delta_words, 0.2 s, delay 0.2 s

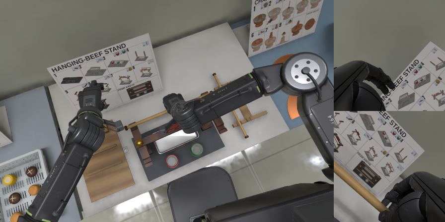R 13 781 234, 2 100 -5, -41 5 91, 7, tips 13 33 105, 19 53 106, 3 52 106, -8 34 56, -18 33 50. L -210 676 248, -6 94 34, 15 34 -93, 40, tips 12 -13 104, 20 -65 105, 5 -66 105, -8 -33 56, -18 -33 50. Base. Camera 1047, 0 96 28, 100 0 0

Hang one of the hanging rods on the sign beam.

R right 3 down 5 ccw 1 tipright 1 close 7t500517493i499492498m500494497r500500500l500500500 L right 0 tipaway 0 open 1t501501500i500500500m500500500r500500500l500500500 B500500500
